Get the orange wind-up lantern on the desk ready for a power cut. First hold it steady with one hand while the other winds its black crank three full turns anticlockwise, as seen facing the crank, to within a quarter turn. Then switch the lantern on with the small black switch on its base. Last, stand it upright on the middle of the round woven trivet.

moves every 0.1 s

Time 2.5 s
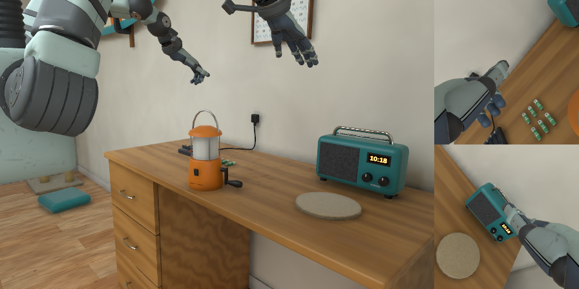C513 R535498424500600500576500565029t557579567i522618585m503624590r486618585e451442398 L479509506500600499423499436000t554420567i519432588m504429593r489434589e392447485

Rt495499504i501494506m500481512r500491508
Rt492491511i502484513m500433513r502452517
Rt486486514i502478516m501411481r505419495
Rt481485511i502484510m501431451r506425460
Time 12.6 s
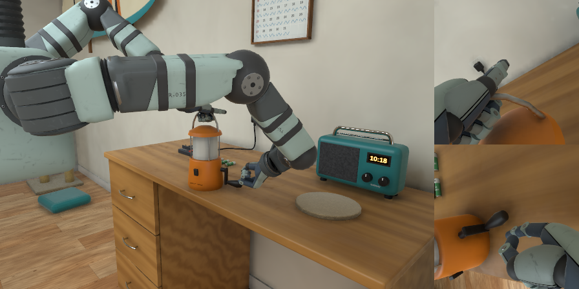C513 R512566463413502550524589539000t528565580i525593601m505534553r492531549e510502389 L496543494535593510453527416000t555420567i519460550m504460552r490461549e419461479

R482504510 Li500500498
R488506511
R498511513 Lm500499498r500500498
R507513517 Li501500498
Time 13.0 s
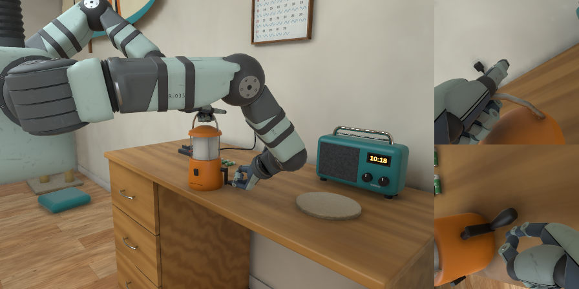C513 R509569468413502550524589539000t528565580i525593601m505534553r492531549e509503393 L496543494535593510453527416000t555420567i519460549m504460551r490462548e419461478

R511510521
R511504523 Lm500499498
R511496524 Li500499498r500500498
R511488522
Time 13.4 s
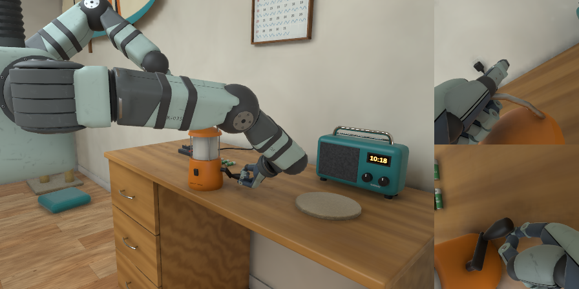C513 R515571478413502550524589539000t528565580i524592602m505534553r492531549e507516397 L496543494535593510453527416000t555420567i520461547m504461549r490463547e419461478

R509481518 Lm500499498
R506476512i500500501
R502473505 Lr500499498
R498472498501500499500 Lm500499498
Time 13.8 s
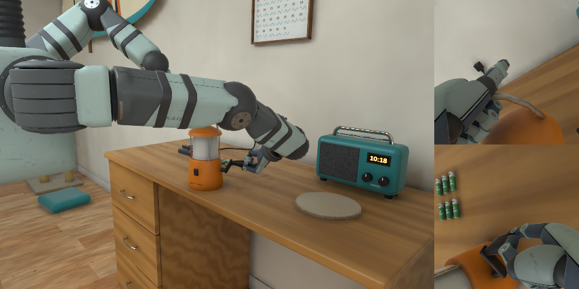C513 R517560482413502550524589539000t528565580i524594602m505534553r492531549e506515399 L496543494535593510453527416000t555420567i519461547m504461549r490463546e419461478

R494474492i501500500
R490479485i501499500
R487484480 Lm500499498r499499498
R486492477i500499500
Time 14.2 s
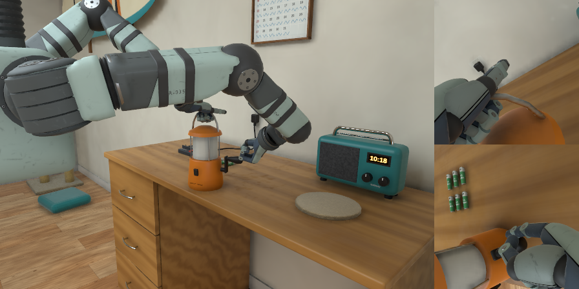C513 R513552475413502550525588540000t528565580i525594601m505534553r492531549e508499394 L496543494535593510453527416000t555420567i519461547m504462547r490463545e419461478

R487500476i500498501e497477493
R487508477i499498501 Lm500499498r500499498
R488515481i499497501
R491521486i498497500
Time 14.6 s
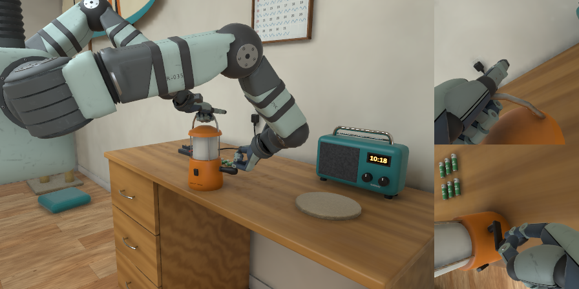C513 R508557466413502550525588540000t528565580i525591603m505534553r492531549e507491392 L496543494535593510453527416000t555420567i519461547m504462546r490464543e419461478

R495526492i498499500 Lm500499498r500499498
R499527499
R503526506
R506523513
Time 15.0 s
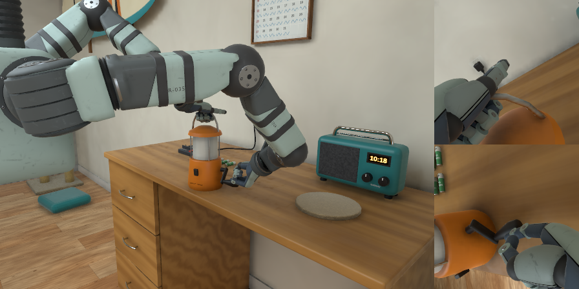C513 R508568466413502550525588540000t528565580i524590603m505534553r492531549e509499393 L496543494535593510453527416000t555420567i519461547m504462545r490464542e419461478

R509519519i500502499 Lr500499498
R510511522i500503499
R511503524
R512495524
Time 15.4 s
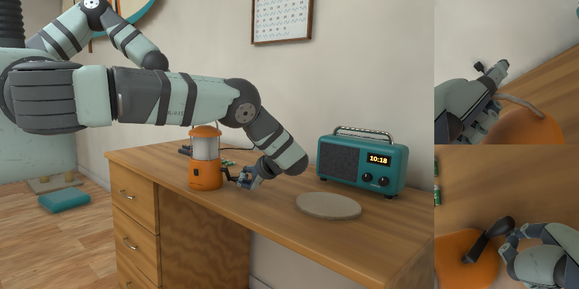C513 R514572476413502550525589539000t528565580i523591602m505534553r492531549e508513396 L496543494535593510453527416000t555420567i519461547m504462545r490464541e419461478

R511488522i501503499 Lr500499498
R509481518i502502499
R505475512
R501472505i502500500
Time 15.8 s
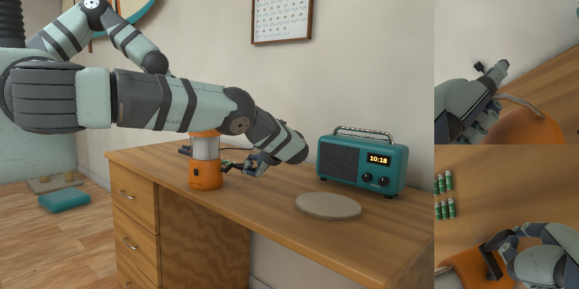C513 R517563482413502550525589539000t528565580i524595601m505534553r492531549e506517399 L496543494535593510453527416000t555420567i519461547m504462545r490465540e419461478

R497472498 Lr500499499
R494475491
R491479484i500497501e502466492
R488485479
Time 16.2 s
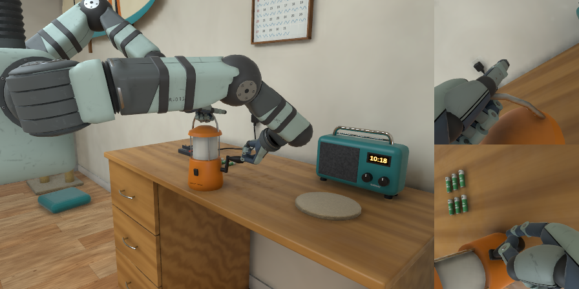C513 R515553477413502550525588539000t528565580i525594601m505534553r492531549e508503396 L496543494535593510453527416000t555420567i519461547m504462545r490465539e418461478

R486493477i499496501
R486501476i499497501
R487509477i499497501
R489516481i499497501
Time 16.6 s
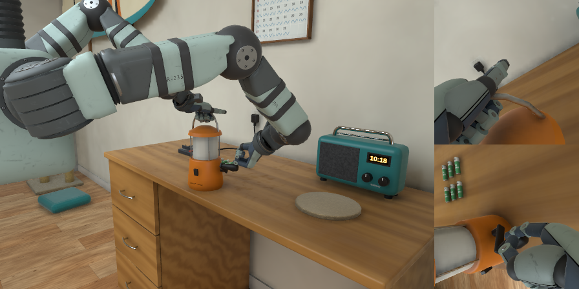C513 R509555467413502550525588540000t528565580i525591602m505534553r492531549e507491393 L496543494535593510453527416000t555420567i519461547m504462545r490465539e418461478

R491522486i499498501
R495526493i499499501
R498527500
R502526507i499502500 L498511499
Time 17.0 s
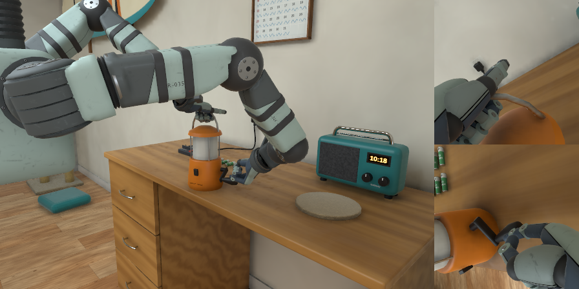C513 R508564465413502550525588540000t528565580i524588603m505534553r492531549e508496393 L496543494535593510453527416000t555420567i519461547m504462545r490465539e418461478

R506523514i499503499
R509517519
R511511523
R512503525i500504499
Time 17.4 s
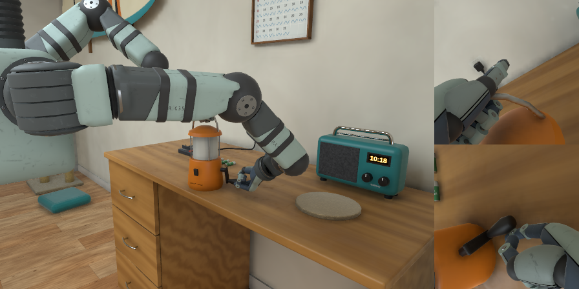C513 R512572473413502550525589539000t528565580i523590603m505534553r492531549e508511396 L496543494535593510453527416000t555420567i519461547m504462545r490465539e418461478

R512494525i501504499
R511486521i502504499
R509480516i502502499
R505475511e498497505
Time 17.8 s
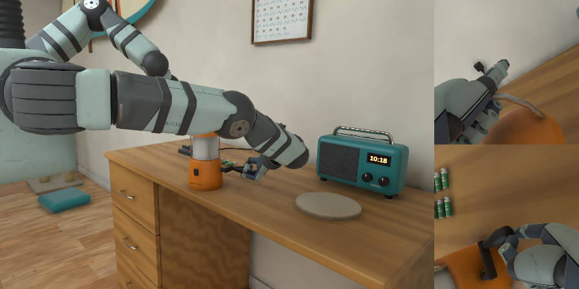C513 R517566481413502550525589539000t528565580i523595601m505534553r492531549e506519399 L496543494535593510453527416000t555420567i519461547m504462545r490465539e418461478

R501473504i502500499e501487502
R496473497
R493475491
R490480485
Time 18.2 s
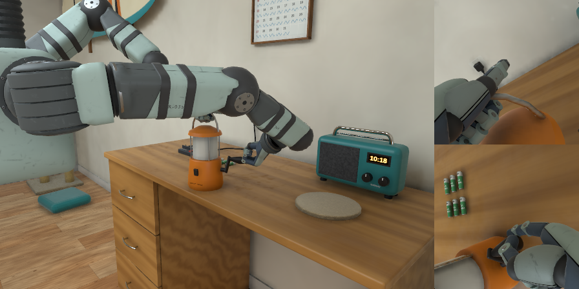C513 R516555480413502550525588539000t528565580i525596600m505534553r492531549e507508398 L496543494535593510453527416000t555420567i519461547m504462545r490465539e419461478

R487486479
R486493476
R486501476i499498501
R487510478i498498501
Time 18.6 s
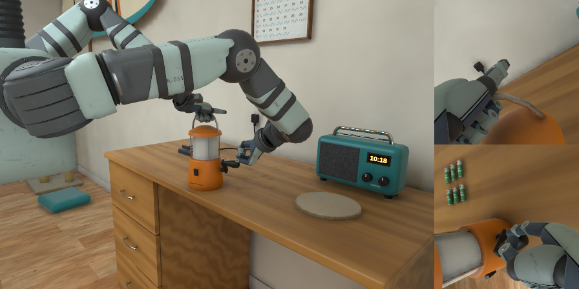C513 R510553470413502550525588540000t528565580i526595600m505534553r492531549e507493395 L496543494535593510453527416000t555420567i519461547m504462545r490465539e419461478

R489517481
R492522486i498497501
R495526493i498497502
R499528501i498497502
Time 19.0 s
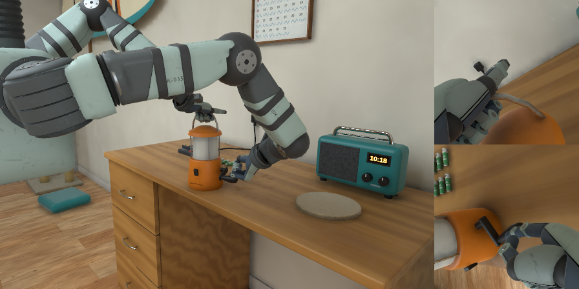C513 R507562465413502550525588540000t528565580i525592602m505534553r492531549e507494394 L496543494535593510453527416000t555420567i519461547m504462545r490465539e419461479

R503526508
R505521511
R506514512i500502499
R504508510
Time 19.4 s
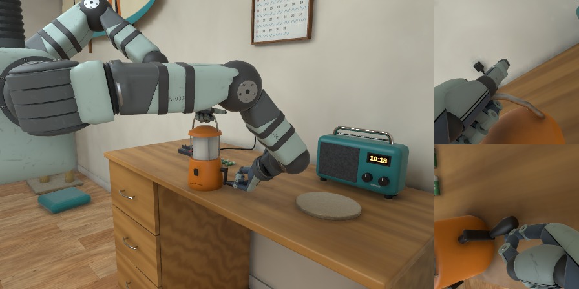C513 R510571469413502550525588539000t528565580i523590603m505534553r492531549e508506396 L496543494535593510453527416000t555420567i519461547m504462545r490465539e419461479

R502503505500501500500
hold
Ri501502499
hold
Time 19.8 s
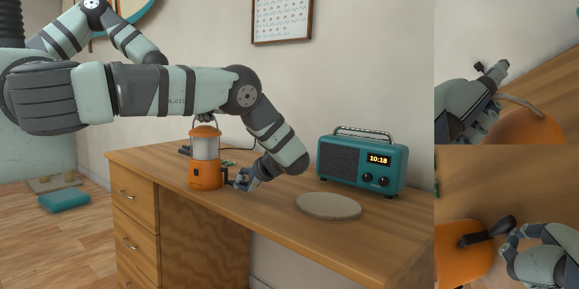C513 R510572470414502550525588539000t528565580i523591602m505534553r492531549e508507396 L496543494535593510453527416000t555420567i519461547m504462545r490465539e419461479

hold
hold
R500500501i501501499
R500501502
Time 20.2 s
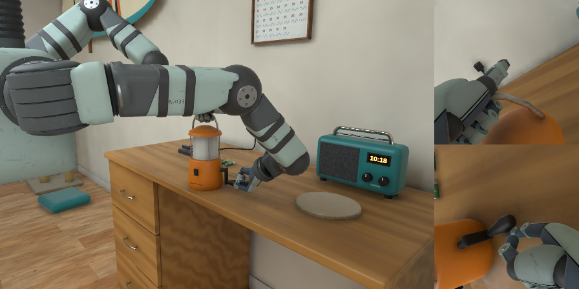C513 R510572470414502550525588539000t528565580i524592602m505534553r492531549e508508396 L496543494535593510453527416000t555420567i519461547m504462545r490465539e419461479

hold
hold
Ri500499500
hold
Ri500500501e503500496
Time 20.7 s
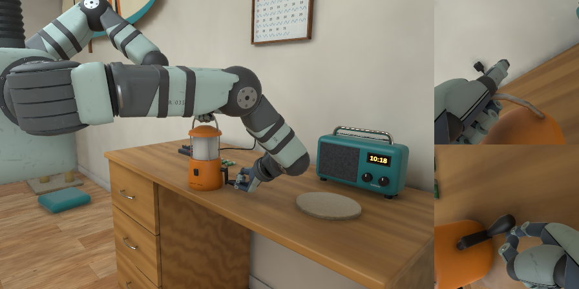C513 R511572470414502550525588539000t528565580i524592601m505534553r492531549e508508396 L496543494535593510453527416000t555420567i519461547m504462545r490465539e419461478

Re504498490
Re506498487
Re506499485
Re505500485
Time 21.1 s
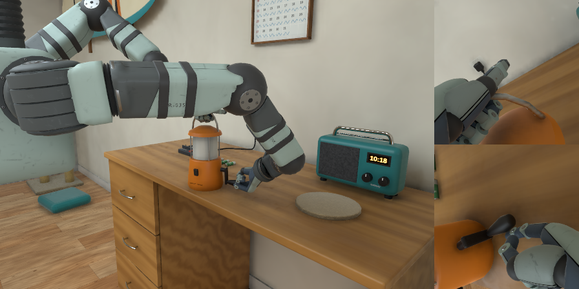C513 R511572470414502550525588539000t528565580i524592602m505534553r492531549e510507391 L496543494535593510453527416000t555420567i519461547m504462545r490465539e419461478

Re505502486
Ri500501499e505504487
R498500501i500500499e504505488
Re503506489
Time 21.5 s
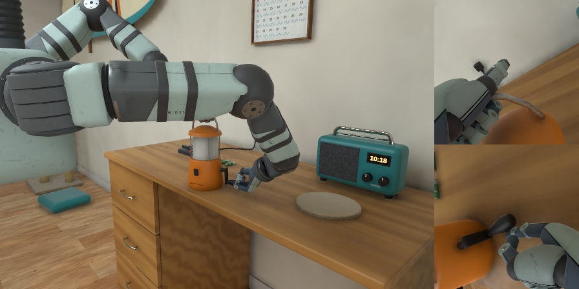C513 R511572470414502550525588539000t528565580i524593602m505534553r492531549e512508384 L496543494535593510453527416000t555420567i519461547m504462545r490465539e418461478

Re503507491
R500500500e501509493 Le505505500
R501497499500499499500i500500501e501505494 L498509498i500501501m500501502r500501502
R502494497500498496500e501496497 L498507498i499500518m500500520r500502519
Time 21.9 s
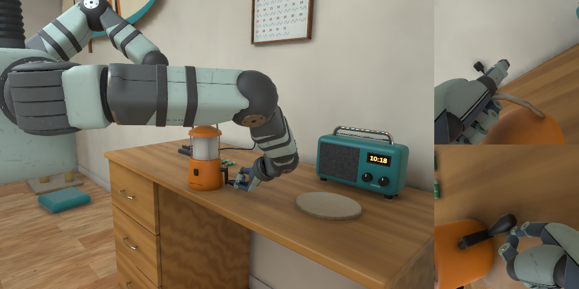C513 R511571470413503550525588539000t528565580i524593601m505534553r492531549e512510380 L496543494535593510453527416000t555420567i519461547m504463545r490465539e418461478

R504488496500497492500e501486496 L498505499i499484536m500484540r500490539
R506484494501496489500e500480496 L498503499i500471537m500469543r499471545
R507481493501495488500 L498502499i501471524r499470531
R507480493501495488500 L498500499r499478513
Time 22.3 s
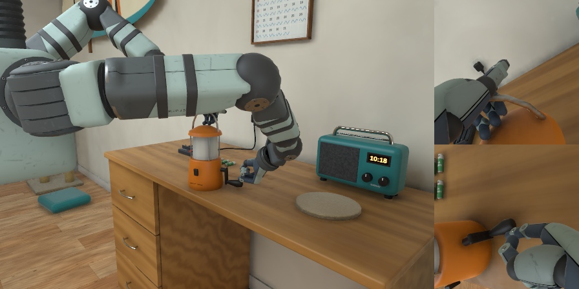C513 R514565467412515545536583542000t528565580i524592602m505534553r492531549e513502378 L496542494535593510453526416000t555420567i519440586m504441589r490447584e418460478

R505479495501495488500 L498501499i501493502m500487504r499488505
R505479497501495488500 L499498500m500494502r500492502
R504478498501495487500 L499490501r500496501
R503478499501496488500 L500476503i500499500
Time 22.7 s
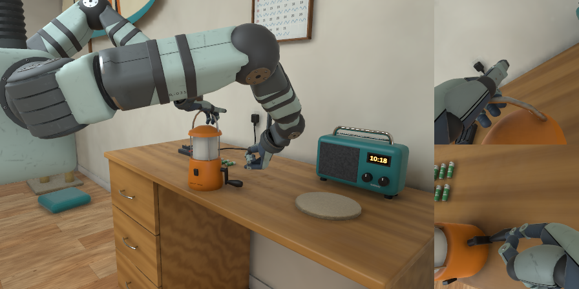C513 R516557465413531539547575546000t528565580i524592602m505534553r492531549e511491377 L496541494535593509453526416000t554420567i520433588m504429594r489434589e417459478

R502478500501496488500 L499468504496499498500
R501477502501495487500 L496469505489497496500
R501477503501495487500 L490475506485495495500
R501478504501495488500 L483480505483494494500
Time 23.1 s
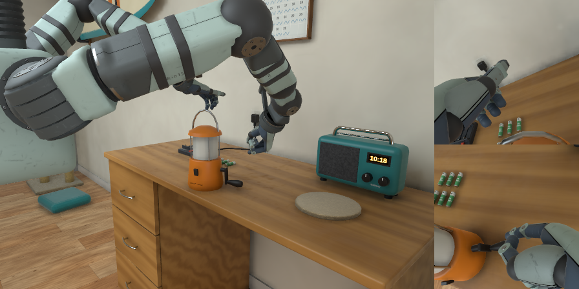C513 R518548466418546534557564551000t528565580i524592602m505534553r492531549e508481377 L495528495539592499458516411000t554420567i520432588m504429594r489434589e407454482

R501479504501495488500 L477487502483494494500
R501478504502495488500 L473493501484494494500
R500478504502495488500 L471498500484494494500
R499478505501495488500 L471500499483494494500
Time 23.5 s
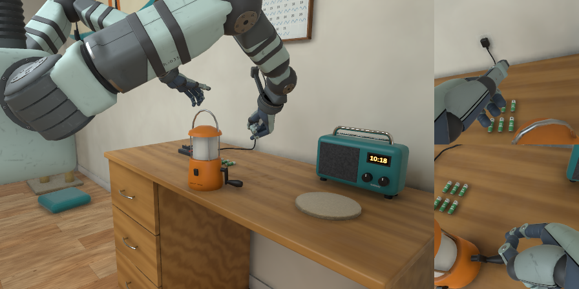C513 R519540467424558530563554556000t528565580i524592602m505534553r492531549e504473378 L486524496547587482466499406000t554420567i520432588m504429594r489434589e393453492

R499478506501496488500 L471501500483494494500
R499479506501496488500 L471501500484494494500
R498479507501495487500 L471501500484494495500
R497479507501495487500 L471501499483494495500
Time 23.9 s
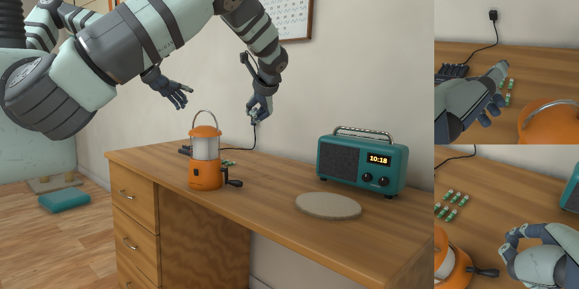C513 R519530470436572525568539562000t528565580i524592602m505534553r492531549e498465380 L472524495557574465474475406000t554420567i520432588m504429594r489434589e377457501

R495480508501495488500 L471503497483494494500e463521520
R493481509501495488500 L473506496484494494500e465524519
R492483511501496488500 L477511493484495495500
R490486512502496488500 L484517489484495495500
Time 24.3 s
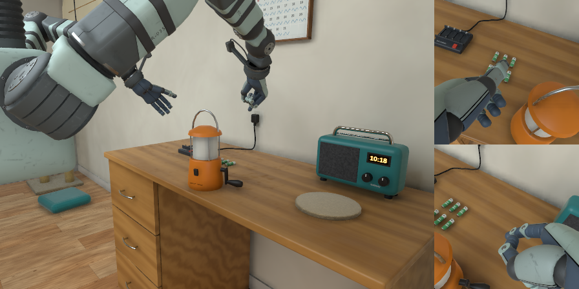C513 R517522474449583522570525567000t528565580i524592602m505534553r492531549e492459383 L461527493567558453479454413000t554420567i520432588m504429594r489434589e361467509

R487489513502495488500 L491522486484494494500
R486491513501495488500 L497525485483494494500
R485494513501495488500 L501525486483494495500
R483497513501495488500 L502524486484494495500
